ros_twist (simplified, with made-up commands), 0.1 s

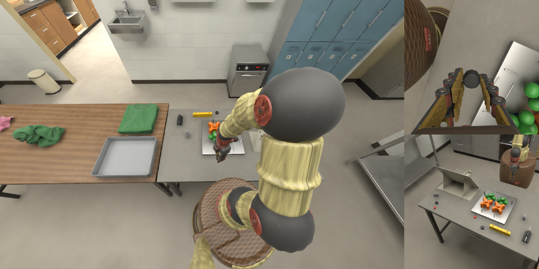R 321 -65 952, 0 0 -100, 100 7 0, 29. Base. Camera 36 166 1739, 51 -20 -83, -37 -93 0

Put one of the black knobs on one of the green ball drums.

twist: {linear: {x: 0.214, y: -0.077, z: 0.009}, angular: {x: 0.01, y: 0.04, z: 0.69}}
gripper: {position: 0.021}
cmd_vel: {linear: {x: 0.000, y: 0.000}, angular: {z: 0.00}}
